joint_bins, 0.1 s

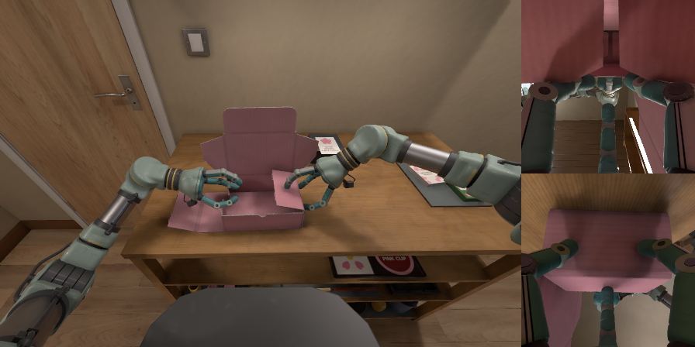R joints 82 47 -89 93 -79 68 42, 519 -122 76, -2 68 -73, -89 31 32, 77, tips 0 -46 146, 40 23 146, -41 23 147. L joints 39 33 -29 93 -94 83 37, 510 68 100, 2 -96 -27, 86 15 -48, 40, tips 0 30 147, 22 -12 146, -25 -14 147. Torso joints 293. Base. Head -1 42. Camera 106 -3 525, 74 -1 -67, -1 -100 0

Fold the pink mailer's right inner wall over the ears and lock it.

134 126 122 135 115 128 135 138 128 128 128 128 128 128 128 128 128 128 128 128 128 128 128 128 96 128 128 128 128 128 128 128 128 128 128 128 128 128 128 128
